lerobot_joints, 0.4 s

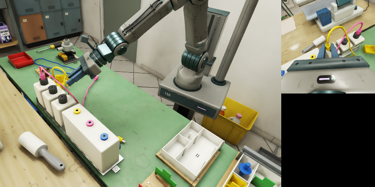R joints 10 21 -22 110 -16 -5 29, 616 -317 1070, 68 -46 -56, -59 -80 -6, 17. Torso joints 494. Camera 1013 182 1502, -70 -35 -62, -51 86 9
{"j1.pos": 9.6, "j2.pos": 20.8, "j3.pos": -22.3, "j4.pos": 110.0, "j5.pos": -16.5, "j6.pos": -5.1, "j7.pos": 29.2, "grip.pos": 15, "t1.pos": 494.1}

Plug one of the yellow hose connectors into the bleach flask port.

{"j1.pos": 11.4, "j2.pos": 26.6, "j3.pos": -22.8, "j4.pos": 108.6, "j5.pos": -18.7, "j6.pos": -14.4, "j7.pos": 26.2, "grip.pos": 0, "t1.pos": 494.1}
